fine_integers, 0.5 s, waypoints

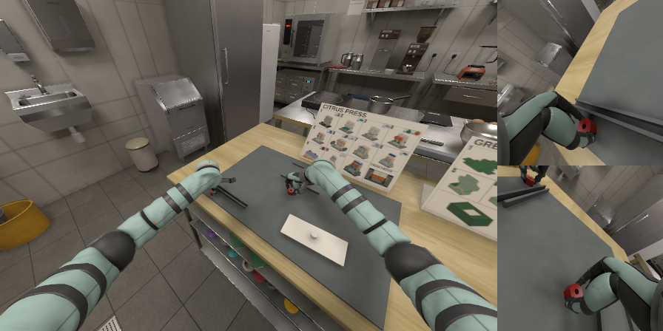R 642 -158 27, 1 0 -100, 87 50 0, 13, tips 13 21 105, 12 57 106, 5 36 63. L 632 172 27, 0 0 -100, -91 -41 0, 13, tips 12 -21 105, 12 -56 106, 5 -37 62. Base. Camera 156 3 550, 78 3 -63, 3 -100 0
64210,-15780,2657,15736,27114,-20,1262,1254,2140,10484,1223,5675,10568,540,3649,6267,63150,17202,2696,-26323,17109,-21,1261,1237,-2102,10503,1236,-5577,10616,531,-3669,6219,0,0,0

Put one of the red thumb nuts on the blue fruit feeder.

64090,-15777,6544,15626,27197,-26,0,1356,3402,10145,1423,4567,10273,545,3660,5764,63055,17197,6555,-26281,17173,-17,0,1335,-3305,10120,1437,-4493,10239,536,-3678,5709,-16,5,0
